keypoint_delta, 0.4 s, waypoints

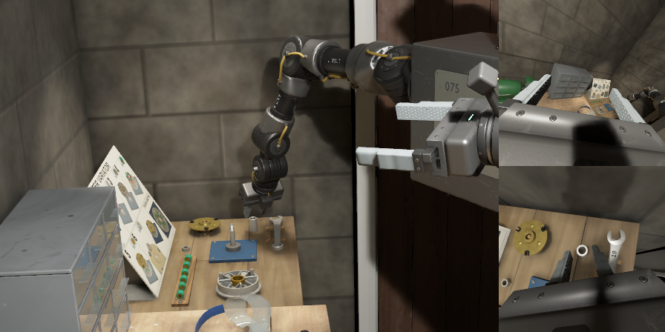R -30 802 2064, -23 80 56, 92 0 39, 38. L 154 269 932, -83 7 56, 53 -22 82, 110. Base. Camera 865, -2 31 95, 100 6 0

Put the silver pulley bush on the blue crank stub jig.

R495529512499500499499500499 L499500500 B500500500
